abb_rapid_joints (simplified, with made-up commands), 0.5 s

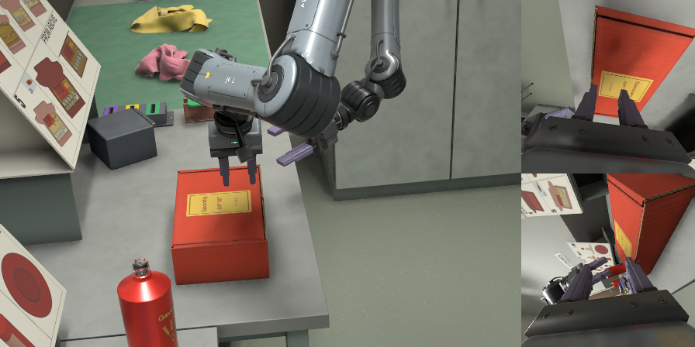R joints -20 27 -75 89 46 22 -71, 182 2 160, 80 57 -18, -21 -1 -98, 60. L joints 18 46 -62 116 -61 -43 43, 257 130 164, 2 -25 -97, 100 8 0, 39. Torso joints 739. Base. Camera 109 1569 954, 7 -88 -48, -100 -4 -7
T_ROB_R: MoveAbsJ [-20.0,27.4,-74.5,89.0,45.5,21.6,-70.7], v10, fine, tool0;
T_ROB_R: g_MoveTo 60.0;
T_ROB_L: MoveAbsJ [17.9,46.1,-62.0,115.7,-61.0,-43.0,42.8], v10, fine, tool0;
T_ROB_L: g_MoveTo 38.8;
Set_torso [738.8];
Set_base [0.0,0.0,0.0];

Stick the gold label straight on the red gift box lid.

T_ROB_R: MoveAbsJ [-20.0,27.4,-74.5,89.1,45.6,21.6,-70.8], v10, fine, tool0;
T_ROB_L: MoveAbsJ [18.7,50.2,-61.8,119.1,-61.5,-40.6,44.3], v50, fine, tool0;
T_ROB_L: g_MoveTo 60.4;
Set_base [-0.1,0.1,0.0];
